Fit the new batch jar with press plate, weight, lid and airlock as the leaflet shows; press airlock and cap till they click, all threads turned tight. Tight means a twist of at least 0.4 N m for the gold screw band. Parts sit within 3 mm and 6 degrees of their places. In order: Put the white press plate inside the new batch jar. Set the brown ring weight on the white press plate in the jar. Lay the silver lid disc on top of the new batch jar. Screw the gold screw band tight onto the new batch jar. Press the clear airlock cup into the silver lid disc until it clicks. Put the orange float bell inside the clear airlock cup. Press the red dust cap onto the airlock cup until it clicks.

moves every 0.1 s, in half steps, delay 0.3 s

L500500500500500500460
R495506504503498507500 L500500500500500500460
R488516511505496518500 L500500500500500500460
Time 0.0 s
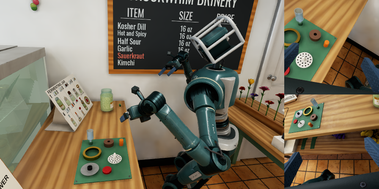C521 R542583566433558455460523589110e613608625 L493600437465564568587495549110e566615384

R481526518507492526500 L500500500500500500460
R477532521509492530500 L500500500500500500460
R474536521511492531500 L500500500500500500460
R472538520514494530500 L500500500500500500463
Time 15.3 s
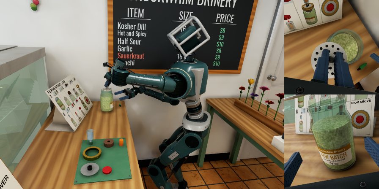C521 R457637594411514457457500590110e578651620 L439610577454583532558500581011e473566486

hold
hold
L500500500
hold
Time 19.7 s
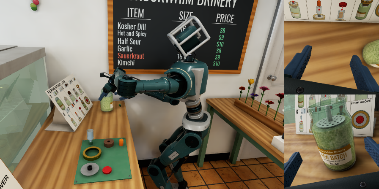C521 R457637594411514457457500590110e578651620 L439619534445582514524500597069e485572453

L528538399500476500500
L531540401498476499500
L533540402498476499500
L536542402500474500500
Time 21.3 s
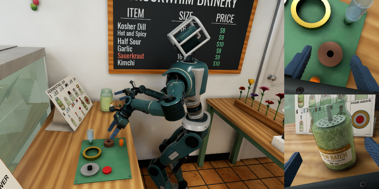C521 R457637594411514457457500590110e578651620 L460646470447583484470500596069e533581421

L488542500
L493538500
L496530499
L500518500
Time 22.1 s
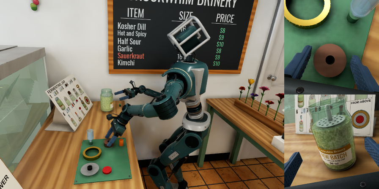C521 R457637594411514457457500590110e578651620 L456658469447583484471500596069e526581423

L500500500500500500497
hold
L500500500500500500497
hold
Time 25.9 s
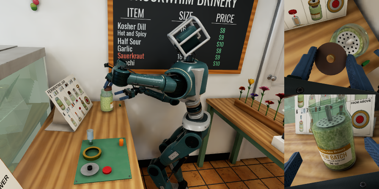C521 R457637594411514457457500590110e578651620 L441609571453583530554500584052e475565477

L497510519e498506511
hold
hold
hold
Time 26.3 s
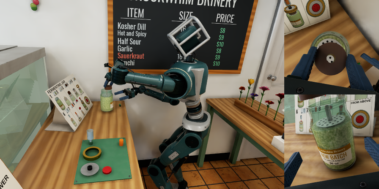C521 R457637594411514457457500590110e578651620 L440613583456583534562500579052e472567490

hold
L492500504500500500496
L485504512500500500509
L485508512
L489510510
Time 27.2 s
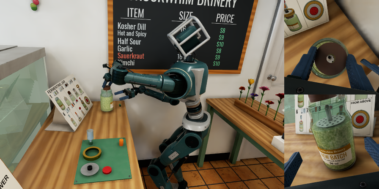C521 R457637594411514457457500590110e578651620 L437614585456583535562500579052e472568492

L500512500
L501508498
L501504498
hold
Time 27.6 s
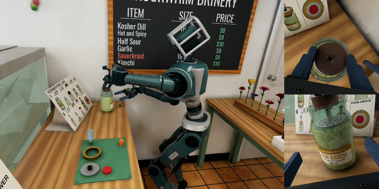C521 R457637594411514457457500590110e578651620 L436618586456583535562500579052e472570493

hold
L500500500500500500509
L500500500500500500510
hold
hold
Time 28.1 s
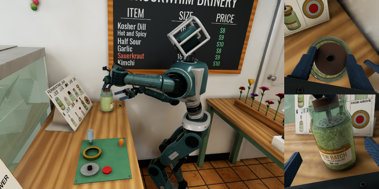C521 R457637594411514457457500590110e578651620 L436619586456583535562500579052e472570492

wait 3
L500500500500500500497
hold
L500500500500500500497
L500500500500500500497
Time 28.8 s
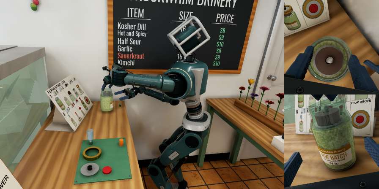C521 R457637594411514457457500590110e578651620 L436619586456583535562500579062e472570492

L500500500500500500497
L500500500500500500497
L500500500500500500497
L500500500500500500497
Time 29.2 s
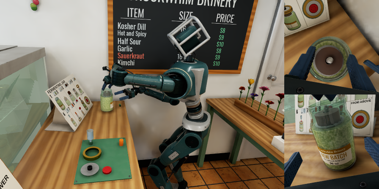C521 R457637594411514457457500590110e578651620 L436619586456583535562500579055e472570492

L500500500500500500497
L500500500500500500497
L500500500500500500497
L500500500500500500497
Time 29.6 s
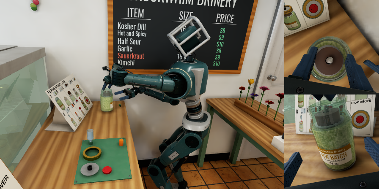C521 R457637594411514457457500590110e578651620 L436619586456583535562500579049e472570492

L500500500500500500497
L500500500500500500497
L500500500500500500497
L500500500500500500497
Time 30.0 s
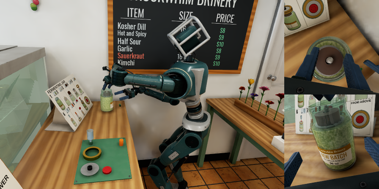C521 R457637594411514457457500590110e578651620 L436619586456583535562500579043e472570492

L500500500500500500497
L500500500500500500497
L500500500500500500497
L500500500500500500497
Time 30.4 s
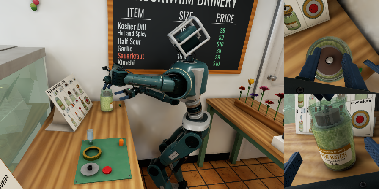C521 R457637594411514457457500590110e578651620 L436619586456583535562500579037e472570492

L500500500500500500497
L500500500500500500497
L500500500500500500497
L500500500500500500497
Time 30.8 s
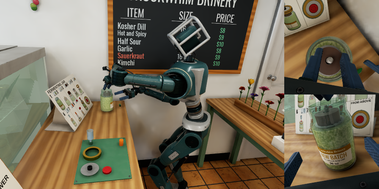C521 R457637594411514457457500590110e578651620 L436619586456583535562500579031e472570492

L500500500500500500497
L500500500500500500497
L500500500500500500497
L500500500500500500497
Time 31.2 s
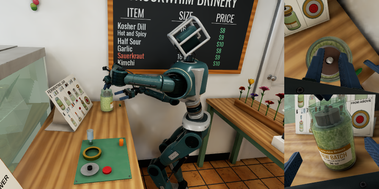C521 R457637594411514457457500590110e578651620 L436619586456583535562500579025e472570492

hold
hold
L502508501
L502520501
L500524500
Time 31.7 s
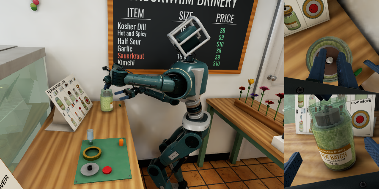C521 R457637594411514457457500590110e578651620 L436619586456583535562500579020e472570492

L500518500
L500510500
L500506500
hold
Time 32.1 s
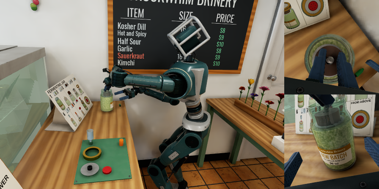C521 R457637594411514457457500590110e578651620 L436623586456583534562500579020e472572493

hold
L500498500500500500497
hold
L500500500500500500497
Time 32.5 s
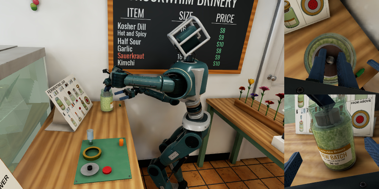C521 R457637594411514457457500590110e578651620 L436624586456583535562500579020e472573493

L500500500
L500500500500500500497
hold
L500500500500500500497
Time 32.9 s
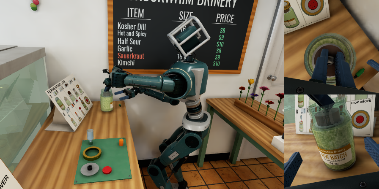C521 R457637594411514457457500590110e578651620 L436624586456583535562500579012e472573493

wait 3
L500498500
hold
L497498501
L493498503
hold
L499500502
hold
L500500500500500500509
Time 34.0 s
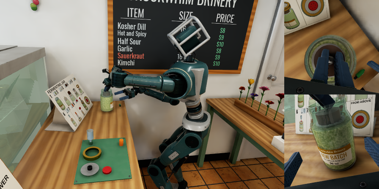C521 R457637594411514457457500590110e578651620 L435624586456583534562500578011e471573493

hold
hold
hold
hold
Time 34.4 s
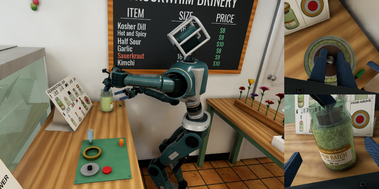C521 R457637594411514457457500590110e578651620 L435624586456583535562500578020e471573493

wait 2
L500484500
L499466497
L500458488502496501500
L501464472500492500524
L502474446500486500500e507478457
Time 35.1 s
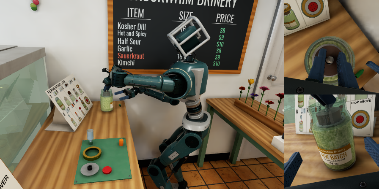C521 R457637594411514457457500590110e578651620 L435621586456583535562500579020e472572493

L503486418500482500500
L504498402500478500500
L503506394500476500500
L504510392500476500500
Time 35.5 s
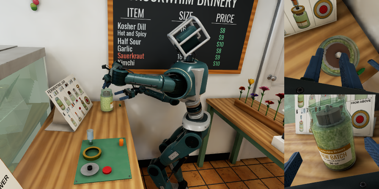C521 R457637594411514457457500590110e578651620 L436614577453583531556500583034e472568488

L505512393500476500500
L504514395499476502500
L503516394497476501500e538510424
L504518392498476499500e544508426
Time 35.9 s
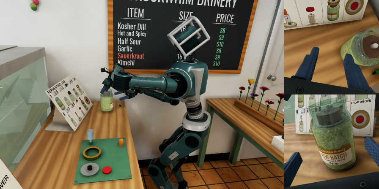C521 R457637594411514457457500590110e578651620 L437615554448582524540499592044e477569469

L505518393500476500500
L507520395500476500500
L505520393500476500500
L504520395497476501500
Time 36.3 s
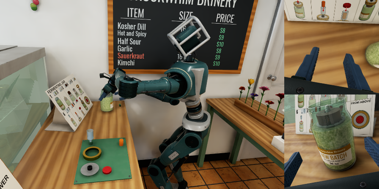C521 R457637594411514457457500590110e578651620 L438619531445582514523499597044e485571453

L506520396498476499500
L506522396500476500500
L505522393499476502500
L504522395499478502500
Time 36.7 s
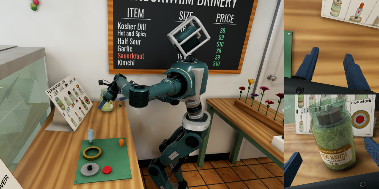C521 R457637594411514457457500590110e578651620 L440623508443582503505500600044e498576438

L506524396500478500500
L506524396500476500500e569514471
L506524396500476500500e563516477
L506524396499476502500e561510480
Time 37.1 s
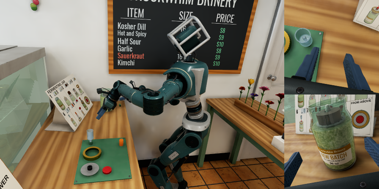C521 R457637594411514457457500590110e578651620 L441628485442582493488499599044e513579428

L507526395497476501500e556508484
L507528395498476499500
L506528396500476500500
L508530397499476502500
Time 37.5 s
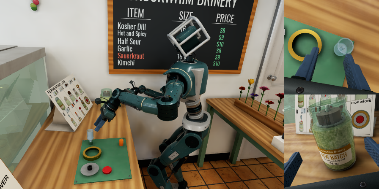C521 R457637594411514457457500590110e578651620 L443634462444581483470499595044e528582422

L508530397499476502500e531506496
L507530402500476500500e525510498
L505530415500480500500
L506526437499484502500
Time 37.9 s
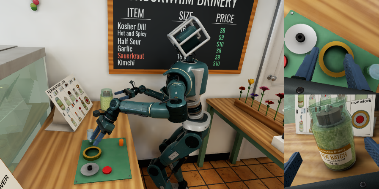C521 R457637594411514457457500590110e578651620 L444641436449581472451500587044e539583420

L504520457499490502500
L502510479500494500500
hold
hold
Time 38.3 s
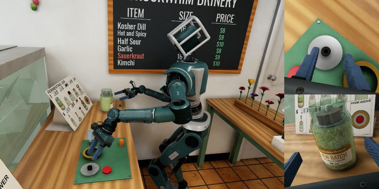C521 R457637594411514457457500590110e578651620 L446647422452581466441499581044e542583420

hold
L500500500
L497508498
L492518495
L487530494
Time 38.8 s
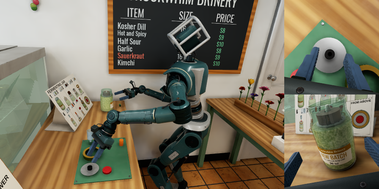C521 R457637594411514457457500590110e578651620 L446647421453581465440499580044e542583420

L488540492
L490542493
L495536497
L500522500
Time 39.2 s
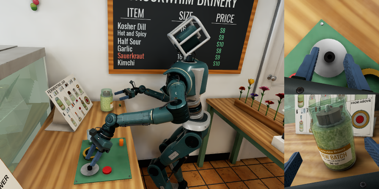C521 R457637594411514457457500590110e578651620 L444652420453581465440499580044e539583420

L502510501
L500502500
hold
L500500500500500500460
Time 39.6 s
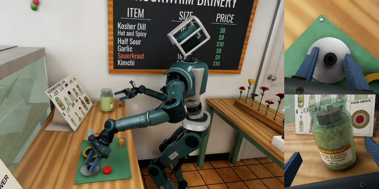C521 R457637594411514457457500590110e578651620 L443659419453581465440499580044e535583421

L500500500500500500460
L500500500500500500460
L500500500500500500466
hold
hold
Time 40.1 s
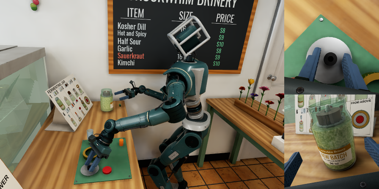C521 R457637594411514457457500590110e578651620 L443659419453581465440499580029e535583421

hold
hold
L501482503500502500500
L499460509500506500500
L499442531500514500500e524506496
